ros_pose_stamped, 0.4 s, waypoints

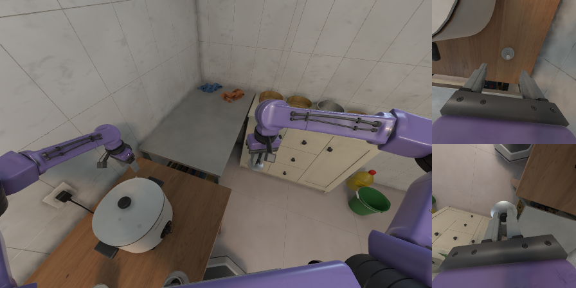R 440 -200 1063, 0 0 -100, 0 100 0, 16. L 587 352 909, -1 0 -100, 50 87 0, 70. Base. Camera 129 -10 1520, 67 -8 -74, -12 -99 0
right_pose: {position: {x: 0.4396, y: -0.2002, z: 1.0627}, orientation: {x: 0.001, y: -1.000, z: 0.001, w: 0.000}}
right_gripper: {position: 0.0161}
left_pose: {position: {x: 0.5866, y: 0.3523, z: 0.9089}, orientation: {x: -0.257, y: -0.966, z: 0.000, w: 0.004}}
left_gripper: {position: 0.0699}
base: {forward: 0.0000, left: 0.0000, turn_left: 0.000}

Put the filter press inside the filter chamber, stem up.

right_pose: {position: {x: 0.4394, y: -0.2001, z: 1.0627}, orientation: {x: 0.001, y: -1.000, z: 0.001, w: 0.001}}
right_gripper: {position: 0.0093}
left_pose: {position: {x: 0.5921, y: 0.3640, z: 0.8369}, orientation: {x: -0.257, y: -0.966, z: -0.002, w: 0.000}}
base: {forward: 0.0001, left: 0.0000, turn_left: 0.000}
